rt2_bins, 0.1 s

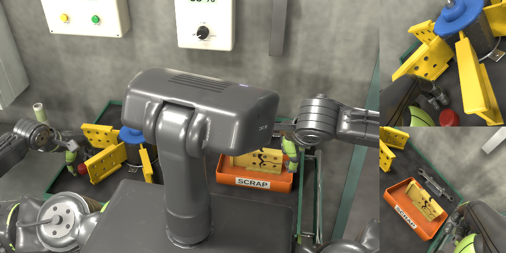R 357 -119 1142, 1 0 -100, 97 26 1, 14, tips 17 26 107, 18 68 108, 6 43 74, -10 41 66, -21 39 59. L 388 444 987, 1 0 -100, -99 15 -1, 42, tips 15 -18 125, 24 -76 125, 7 -75 125, -10 -40 66, -21 -40 59. Base. Camera -322 -124 1762, 75 25 -62, 27 -96 -6

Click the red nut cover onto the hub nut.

0 128 128 128 128 128 128 218 128 128 128 128 128 128 128 128 128 128 128 128 128 128 128 128 128 126 128 128 128 143 128 128 128 128 128 128 128 128 128 128 128 128 128 128 128 128 128 128
